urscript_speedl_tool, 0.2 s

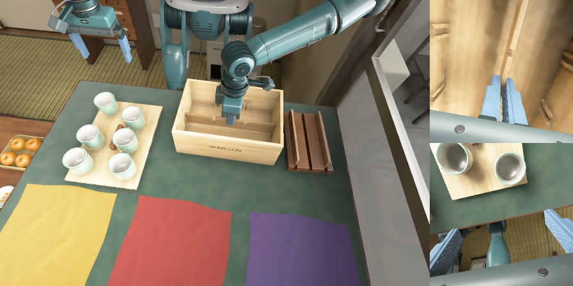R -285 413 529, 0 100 0, -99 0 12, 110. L 57 538 410, 1 100 -1, -14 -1 -99, 5. Base. Camera 1342, 2 85 52, 100 -2 0

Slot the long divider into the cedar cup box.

speedl(in_tool([0.000, 0.000, 0.000, 0.00, 0.00, 0.00]), a=5) # right
rq_move(0) # right
speedl(in_tool([0.000, -0.001, 0.043, 0.00, 0.00, 0.00]), a=5) # left
rq_move(254) # left
set_base([0.000, 0.000, 0.00])
